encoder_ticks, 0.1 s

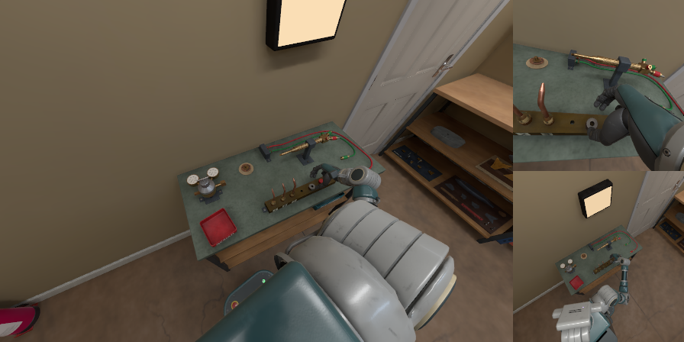R joints -21 14 57 102 56 -70 -15, 288 -493 97, 19 30 -93, 87 -50 1, 43, tips 15 18 124, 24 75 126, 6 76 125, -10 40 66, -21 39 59. Torso joints 881. Base. Head -35 55. Camera 109 -47 752, 47 -33 -82, -57 -82 0
1807,2204,2696,3213,2681,1252,1878,43,15,18,124,24,75,126,6,76,125,-10,40,66,-21,39,59,881,0,0,2048,1649,2673

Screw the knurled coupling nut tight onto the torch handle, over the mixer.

1807,2202,2694,3206,2680,1258,1872,42,15,18,124,24,75,126,6,75,125,-10,40,65,-21,39,59,881,0,0,2048,1650,2673
